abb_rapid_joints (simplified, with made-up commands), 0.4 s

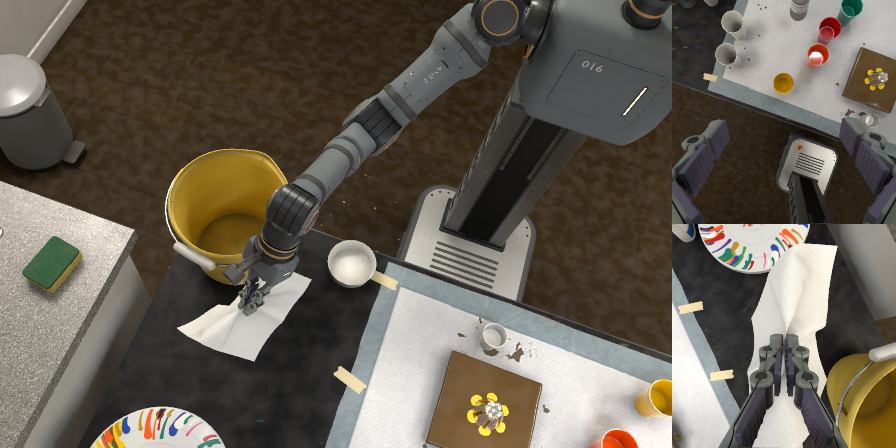R joints 42 31 76 20 -93 -162, 653 -460 272, 43 -16 -89, -45 -89 -6, 2. L joints 30 107 136 100 -88 -116, 389 331 458, 39 14 -91, 35 -94 1, 106. Torso joints 766. Camera 983 -284 1346, -44 -7 -89, -33 94 9
T_ROB_R: MoveAbsJ [42.3,30.6,75.9,20.1,-93.1,-162.0], v10, fine, tool0;
T_ROB_R: g_MoveTo 2.1;
T_ROB_L: MoveAbsJ [29.8,106.6,136.2,100.3,-88.4,-116.2], v10, fine, tool0;
T_ROB_L: g_MoveTo 106.0;
Set_torso [766.4];

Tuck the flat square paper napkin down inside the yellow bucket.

T_ROB_R: MoveAbsJ [43.0,45.4,85.0,33.7,-104.4,-159.3], v300, fine, tool0;
T_ROB_R: g_MoveTo 5.4;
T_ROB_L: MoveAbsJ [29.8,106.5,136.3,100.2,-88.4,-116.2], v10, fine, tool0;
